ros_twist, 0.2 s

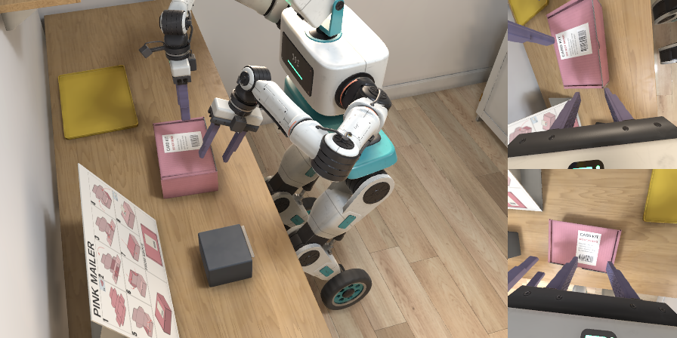R 470 -39 179, 2 11 -99, -16 -98 -11, 70. L 440 136 144, 42 -7 -91, -89 15 -42, 59. Base. Camera 748 1175 1199, -26 -65 -72, -93 37 1

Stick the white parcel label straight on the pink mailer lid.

right_twist: {linear: {x: 0.017, y: -0.036, z: 0.088}, angular: {x: 0.00, y: 0.00, z: 0.00}}
right_gripper: {position: 0.070}
left_twist: {linear: {x: 0.000, y: 0.000, z: 0.000}, angular: {x: 0.00, y: 0.00, z: 0.00}}
left_gripper: {position: 0.059}
cmd_vel: {linear: {x: 0.000, y: 0.000}, angular: {z: 0.00}}
